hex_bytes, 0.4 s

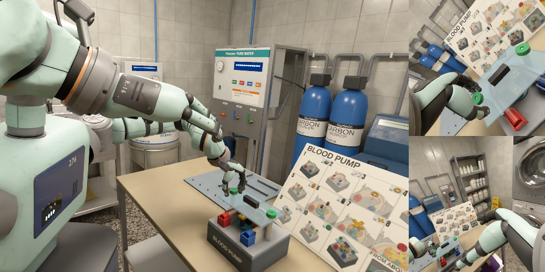R -27 79 320, 22 56 80, 96 4 -29, 81, tips 13 -10 103, 18 89 104, 3 90 105. L 102 356 646, 0 100 0, -82 0 -57, 34, tips 12 -17 104, 20 -63 105, 5 -65 106. Base. Camera 516, 1 28 96, 100 -5 0

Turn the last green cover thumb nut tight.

7F48017EE8008008000008008008008008008008008008008588107F78008008009D08008008008008008007FD80C800800800800
